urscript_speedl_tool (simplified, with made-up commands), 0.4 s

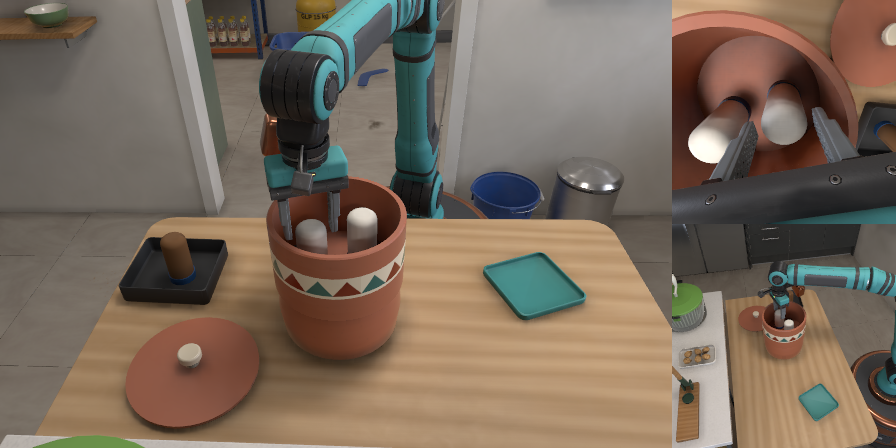R -55 481 622, 0 100 0, -97 0 -24, 60. Camera 705, -2 61 79, 100 3 0

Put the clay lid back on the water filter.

speedl(in_tool([0.025, 0.151, -0.158, -0.32, 0.34, -0.89]), a=5)
rq_move(110)
